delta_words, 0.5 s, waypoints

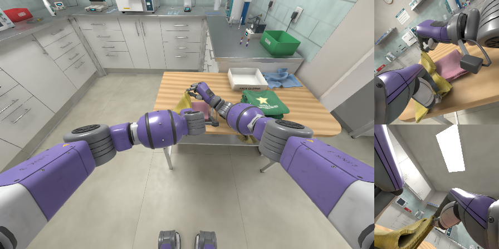R 9 403 540, -70 41 59, -32 -91 25, 0, tips 15 38 125, 16 53 126, 6 45 63, -10 43 56. L 12 494 395, -3 99 16, 21 17 -96, 0, tips 16 -39 122, 16 -57 124, 7 -44 65, -10 -41 58. Base. Head 0 52. Camera 1310, 0 78 62, 100 0 0

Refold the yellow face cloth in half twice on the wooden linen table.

R right 0t500513495i502486495m500499501r500499500 L down 2 near 4 tipaway 0 open 1t500496499i501506498m500499497r500499498 B500500500
